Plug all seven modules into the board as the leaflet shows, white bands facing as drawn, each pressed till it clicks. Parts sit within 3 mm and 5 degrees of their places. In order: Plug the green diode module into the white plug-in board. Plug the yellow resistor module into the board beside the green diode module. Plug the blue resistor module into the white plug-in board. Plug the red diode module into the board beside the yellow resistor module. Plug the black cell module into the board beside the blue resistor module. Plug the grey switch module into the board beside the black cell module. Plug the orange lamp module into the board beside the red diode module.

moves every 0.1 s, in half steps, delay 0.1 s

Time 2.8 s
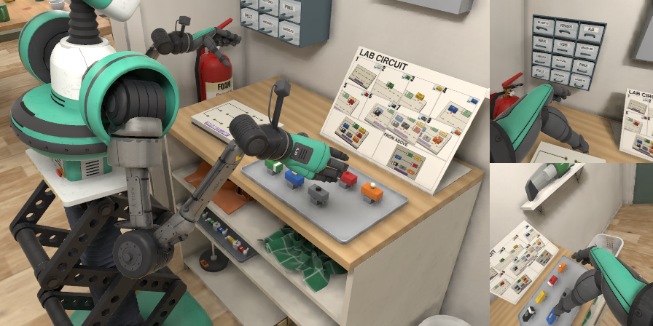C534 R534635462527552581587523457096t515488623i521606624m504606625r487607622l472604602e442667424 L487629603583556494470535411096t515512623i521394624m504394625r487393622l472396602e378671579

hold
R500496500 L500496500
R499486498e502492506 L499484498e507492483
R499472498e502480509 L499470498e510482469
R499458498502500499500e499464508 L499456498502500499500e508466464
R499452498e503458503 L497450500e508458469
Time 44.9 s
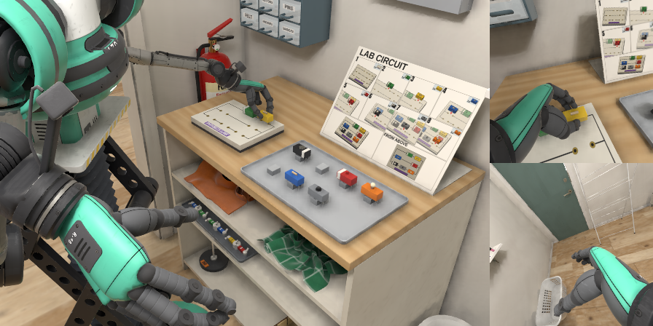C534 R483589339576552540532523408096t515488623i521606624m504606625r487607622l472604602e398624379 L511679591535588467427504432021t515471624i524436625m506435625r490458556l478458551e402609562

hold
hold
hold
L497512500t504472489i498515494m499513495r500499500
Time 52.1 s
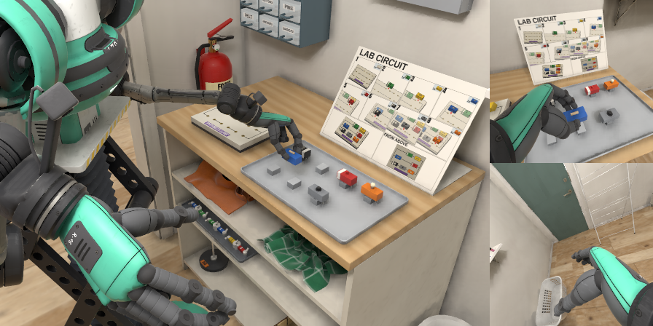C534 R483589338576552540532523408096t515488623i521606624m504606625r487607622l472604602e398624379 L525667515535585462422505438021t515472624i524436625m507436625r490460559l479460554e405624536

L450490600498498501500e448452568
L448498602e448446565
L448500602500498500500r500499499l500499499e449440561
L448500602e452436558
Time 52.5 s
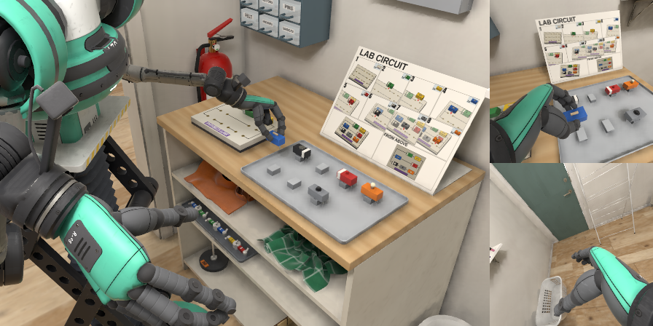C534 R483589339576552540532523408096t515488623i521606624m504606625r487607622l472604602e398624379 L515665535536585462423504437021t515472624i523436625m507436625r490459557l479459552e396615550

L448500602e458432555
L447502603500498500500r499499499e464428553
L448500604
L448500604
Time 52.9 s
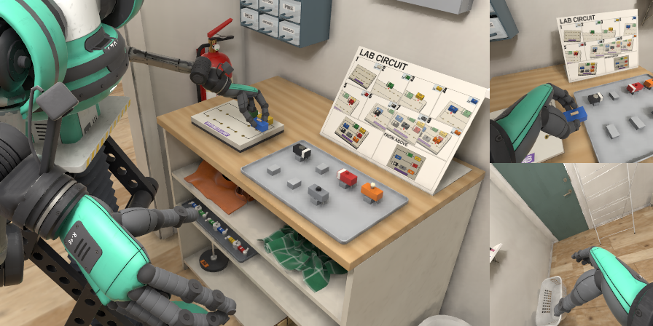C534 R483589339576552540532523408096t515488623i521606624m504606625r487607622l472604602e398624379 L504665555536585462423504436021t515472624i523436625m507436625r490458556l478458551e387602561

L448500602500498500500
L452502593
L458502580e499438533
L466500570e495466512
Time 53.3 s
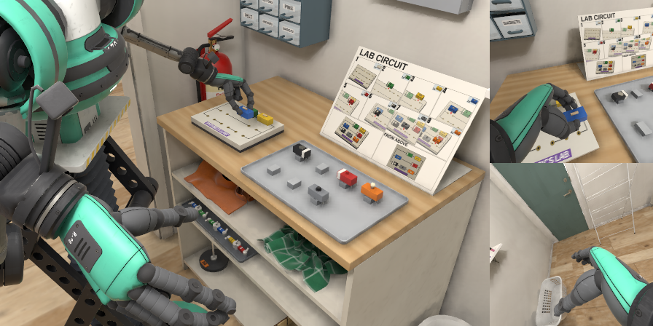C534 R483589339576552540532523408096t515488623i521606624m504606625r487607622l472604602e398624379 L494664575537585462424504435021t515472624i523436625m507436625r490458556l478458551e384585571

L467500566501498502500e486494493
L467498566e482504486
L465502566e484516482
L464498574e480540465
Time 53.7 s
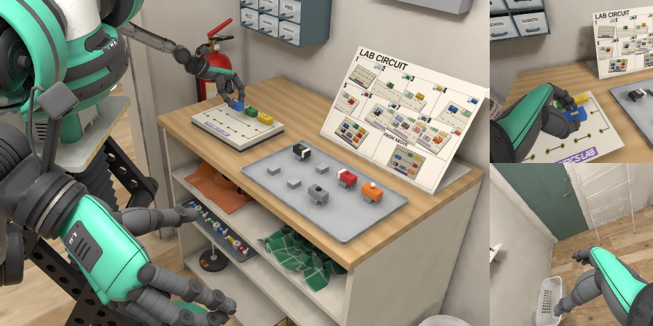C534 R483589339576552540532523408096t515488623i521606624m504606625r487607622l472604602e398624379 L487665589537586463424504435021t515472624i523436625m507436625r490458556l478458551e382581572

L459498587500498500500e481570445
L456508589e496580445
L461530574
L473546551502500499500
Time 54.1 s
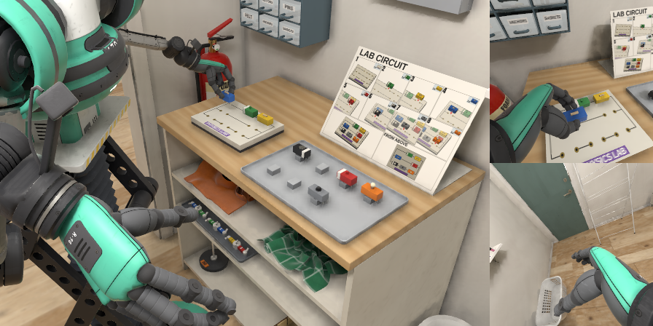C534 R483589339576552540532523408096t515488623i521606624m504606625r487607622l472604602e398624379 L479666605537585463425504434021t515472624i523436625m507436625r490458556l478458551e379593563

L488552526
L496544511
hold
L500506500
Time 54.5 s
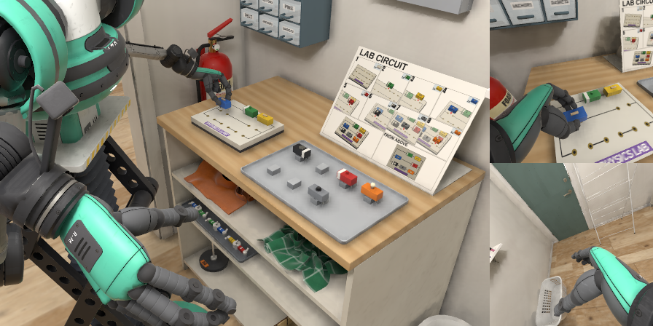C534 R483589339576552540532523408096t515488623i521606624m504606625r487607622l472604602e398624379 L477675610537585463425504434021t515472624i523436625m507436625r490458556l478458551e385601560

hold
hold
hold
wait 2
L498504501500502500500
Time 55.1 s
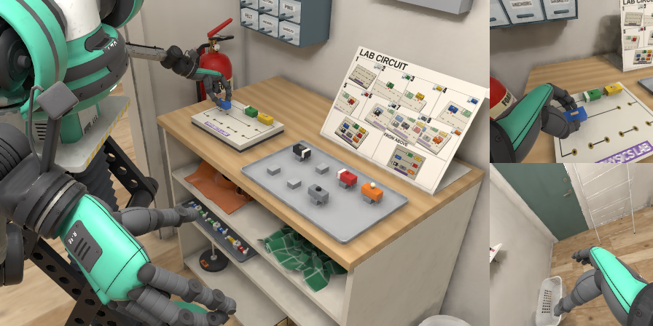C534 R483589339576552540532523408096t515488623i521606624m504606625r487607622l472604602e398624379 L477675610537585464425504434021t515472624i523436625m507436625r490458556l478458551e385602559

L500506503500504500500
L501506504
L503504503
L500506500
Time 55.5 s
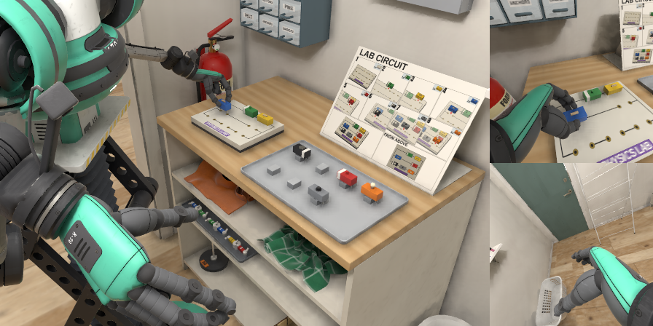C534 R483589339576552540532523408096t515488623i521606624m504606625r487607622l472604602e398624379 L477676610537585463424504435021t515472624i523436625m507436625r490458556l478458551e386603560

L499506498
L499510498
L500512500
L500510500
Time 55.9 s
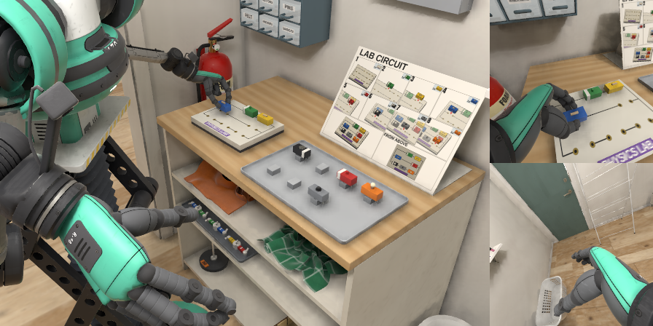C534 R483589339576552540532523408096t515488623i521606624m504606625r487607622l472604602e398624379 L477678610537585463424504435021t515471624i523436625m507436625r490458556l478458551e387603559

hold
hold
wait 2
L500512500t503471488i498514495m499515493
L500520500t504465484i498518494m499518491
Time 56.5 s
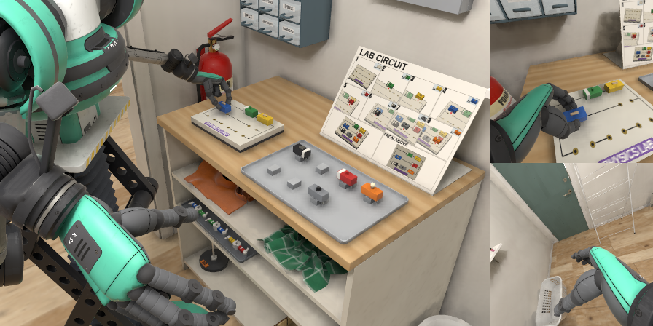C534 R483589339576552540532523408096t515488623i521606624m504606625r487607622l472604602e398624379 L477679610537585463424505435021t515471624i523436625m507436625r490458556l478458551e388604559

L500526500t505464484m499519491
L500528500t504464484r500499500
L500524500i497518493
L500516500
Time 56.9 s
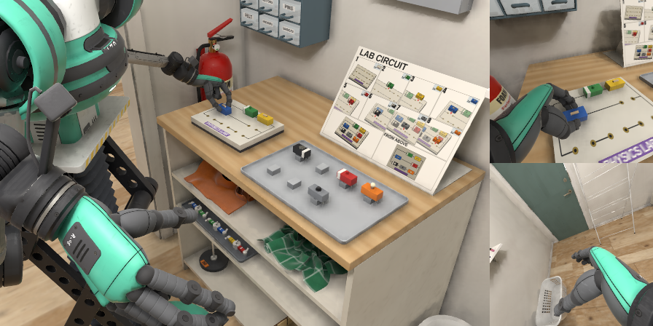C534 R483589338576552540532524408096t515488623i521606624m504606625r487607622l472604602e398624379 L477682610537585463424505435020t516471624i525436625m508437625r490457556l478458551e390606558

L500508500
L500498500
L502496499
L500494500
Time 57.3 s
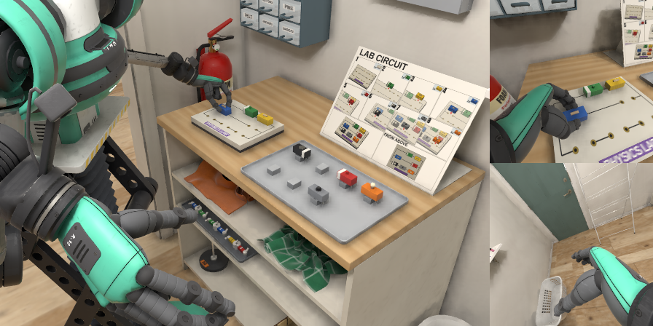C534 R483589338576552540532523408096t515488623i521606624m504606625r487607622l472604602e398624379 L477681610537585463424504435020t516471624i525436625m508436625r490457556l478458551e389606558

hold
L500494500
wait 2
L500496500t502480494i498509497m498510496
Lt500499500i500500501m500501500
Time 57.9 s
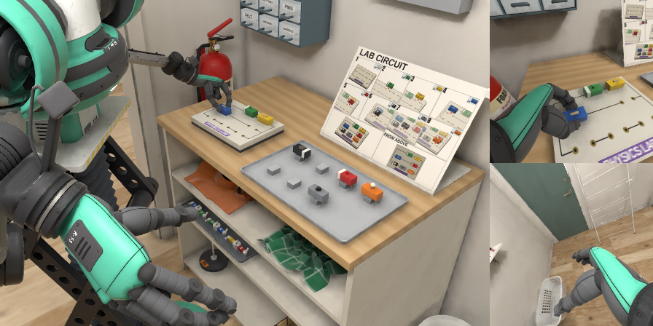C534 R483588339576552540532523408096t515488623i521606624m504606625r487607622l472604602e398624379 L477681610537585463424504435020t515471624i524436625m508436625r490457556l478458551e389605558

L499478498t500501500i500499500m500499500
L499456496t500501500i500499500m501498500e474472510
L502436487t501501499i500498499m500498499e462456515
L509430474t500505500i500494500m500495500r500501502l500501501e460456512
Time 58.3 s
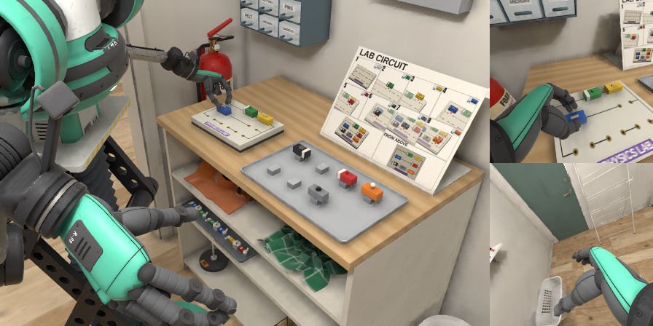C534 R483588339576552540532523408096t515488623i521606624m504606625r487607622l472604602e398624379 L477674610537585463424505435024t515473624i524435625m508434625r490457556l478458551e384601560

L532444448t500509500i500489500m499491500r500500504l500501504e472478498
L554466426499502498500t500513500i500485500m499487500r500501504l500501503e489504488
L571486411t500514500i500486500m499486500r500501503l501501505e505520485
L574496408i499492500r500503504e513522491
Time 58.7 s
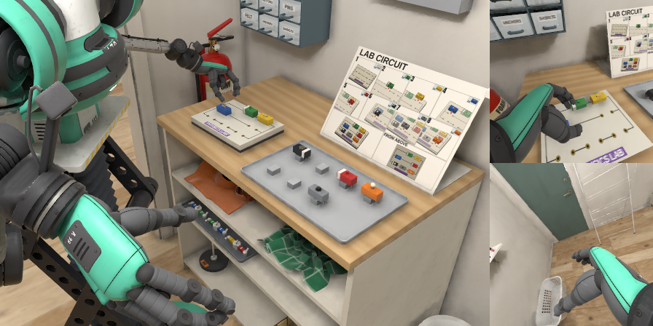C534 R483588339576552540532523408096t515488623i521606624m504606625r487607622l472604602e398624379 L486666597537585463424505436052t515486624i524419625m507420626r490458561l478460555e381599559

L575498407r500502504l501501504e520528490
L574498408l500500502e527538482
L574498408r500500502e535552470
L573498407500502500500r500500502l500500501e539552468
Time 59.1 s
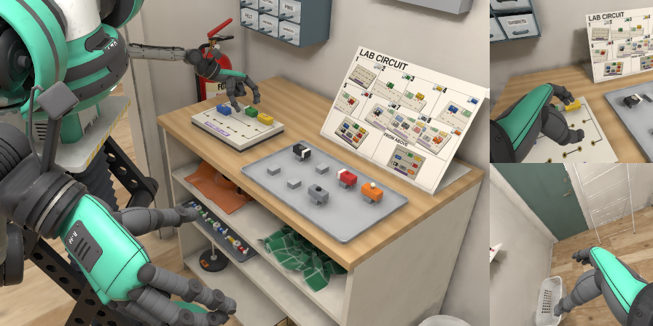C534 R483589339576552540532523408096t515488623i521606624m504606625r487607622l472604602e398624379 L499665581537585462424505436061t515491624i523416625m507416626r490460564l478461559e384604557

L573500407e546552465
L574498408e551552458
L574500408
L574498408
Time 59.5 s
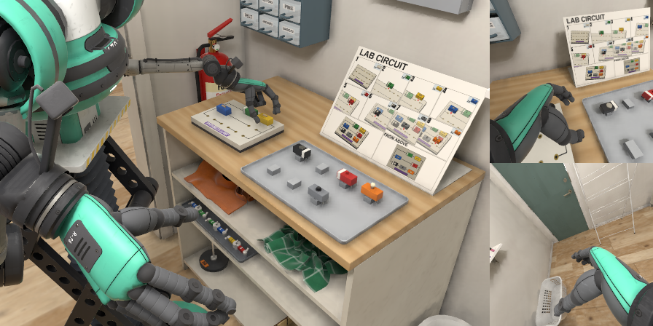C534 R483588339576552540532523408096t515488623i521606624m504606625r487607622l472604602e398624379 L516666560536585462423505437061t515491624i523416625m507416626r490460566l478461560e396617547

L574500408
L574498408
L574500408500502500500
L574500408e568522462
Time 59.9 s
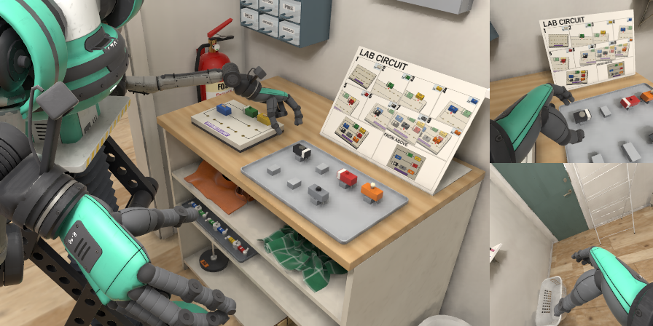C534 R483589339576552540532523408096t515488623i521606624m504606625r487607622l472604602e398624379 L529665543536585462423505437061t515491624i523416625m507416626r490460566l478461560e405624538

L574500408e570514476
L574500408e571508480
L574500408e573504483
L571500411e574500488
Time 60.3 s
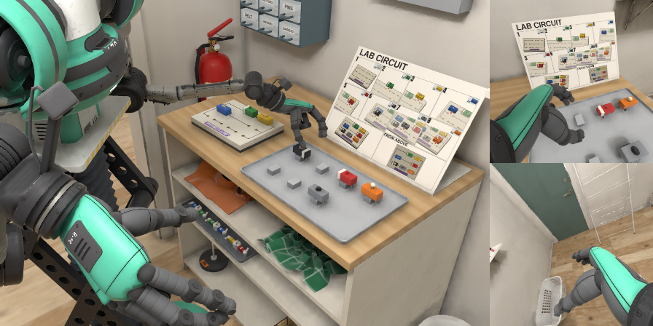C534 R483589339576552540532523408096t515488623i521606624m504606625r487607622l472604602e398624379 L543666525536585462422504437061t515491624i523416625m507416626r490460566l478461560e419627532

L563508420e569496487
L552518432500502500500e560494487
L536530453e543494494
L519536476e524496497
